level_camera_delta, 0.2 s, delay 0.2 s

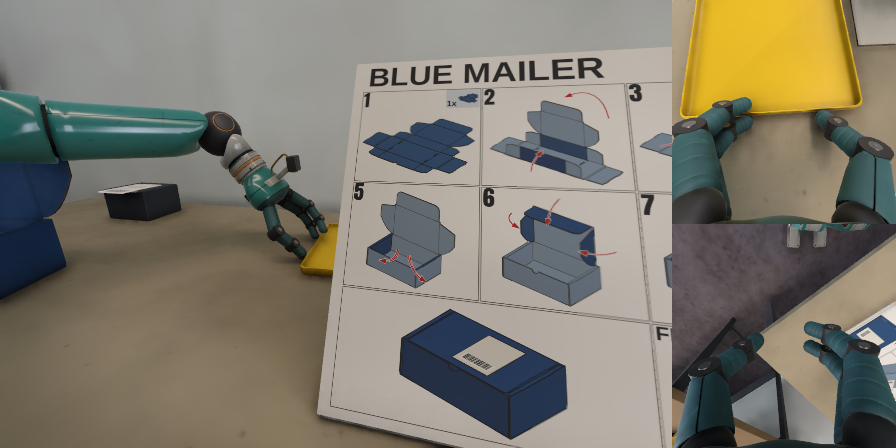R 404 39 -124, -9 99 9, -70 -13 70, 44, tips 0 -31 145, 12 30 147, -12 30 146. L -48 178 463, 63 77 -11, -27 9 -96, 70, tips 0 44 144, 12 -43 145, -12 -43 145. Base. Head 46 18. Camera 981, 0 31 95, 100 0 0

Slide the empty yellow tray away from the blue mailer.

R500500500500500500501t500500500i500500500m500499500 L574500499500498498499t500499500i500500500m500500500 B500500500
